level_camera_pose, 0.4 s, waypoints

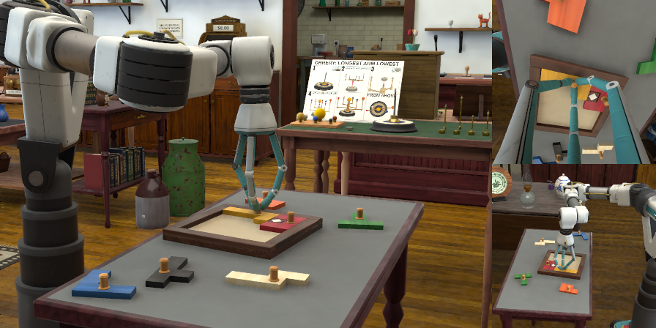R 25 327 1283, 3 100 -3, 70 -5 -71, 6, tips 0 -9 198, 8 5 199, -9 5 199. Base. Camera 1166, 0 19 98, 100 0 0
R506582571503600497570495429006t500500500i500500500m500500500 B500500500

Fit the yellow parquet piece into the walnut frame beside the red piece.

R506582571503600497570495429014t500495500i505503500m496503500
